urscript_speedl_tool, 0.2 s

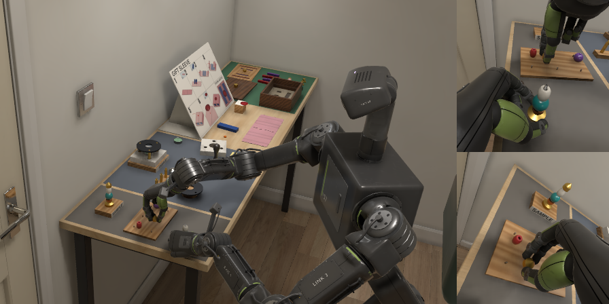R -141 1046 1414, 0 100 0, -87 0 49, 9, tips 15 34 124, 25 58 126, 6 59 125, -10 40 64, -21 40 57. L -46 1081 1348, 6 70 71, 99 2 -10, 14, tips 18 -26 125, 16 -67 125, 6 -43 73, -10 -40 65, -21 -39 59. Base. Camera 1094, 4 49 87, 100 -8 0

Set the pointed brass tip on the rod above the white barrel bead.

speedl(in_tool([0.000, -0.052, -0.059, 0.00, -0.01, -0.63]), a=5) # right
rq_move(255) # right
set_thumb([0.000, 0.000, 0.000]) # right
set_index([-0.004, -0.005, 0.000]) # right
set_middle([0.000, 0.000, 0.000]) # right
set_ring([0.000, 0.000, -0.014]) # right
set_little([0.004, 0.003, -0.007]) # right
speedl(in_tool([0.000, 0.000, 0.000, 0.00, 0.00, 0.00]), a=5) # left
rq_move(255) # left
set_thumb([0.001, -0.023, -0.005]) # left
set_index([0.003, 0.023, -0.008]) # left
set_middle([0.000, 0.000, -0.005]) # left
set_ring([0.000, 0.000, -0.005]) # left
set_little([0.002, 0.000, -0.005]) # left
set_base([0.000, 0.000, 0.00])
